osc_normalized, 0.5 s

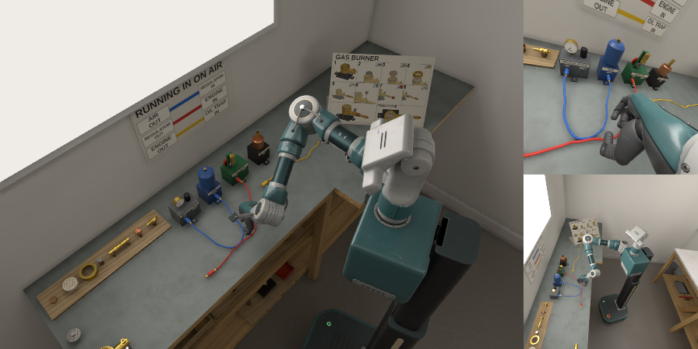R 483 -42 77, 15 20 -97, 69 -72 -4, 13, tips 17 27 106, 17 67 108, 7 43 74, -10 40 66, -21 39 59. Base. Camera 74 571 1227, 30 -56 -77, -89 -45 -3

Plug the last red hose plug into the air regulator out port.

[0.131, 0.702, -0.117, -0.034, -0.028, 0.486, 0.74, 0.000, 0.000, 0.000, 0.000, 0.000, 0.000, 0.000, 0.000, 0.000, 0.000, 0.000, 0.000, 0.000, 0.000, 0.000, 0.000, 0.000, 0.000]
